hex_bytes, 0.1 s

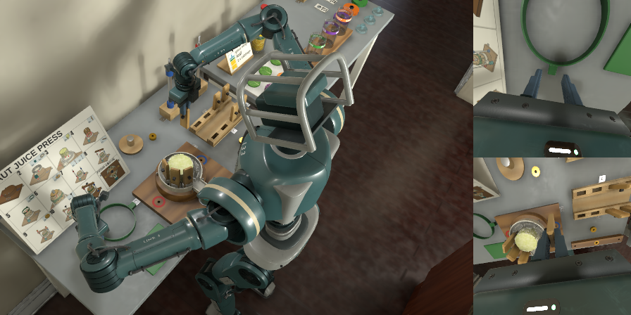R -54 1137 965, 0 100 0, 57 0 82, 11. L -318 1346 581, -1 100 1, 80 1 -60, 39. Base. Camera 1395, 9 82 56, 99 -11 0

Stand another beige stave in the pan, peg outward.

7887087977F2802A2AEFF800800800800800800A45800800800
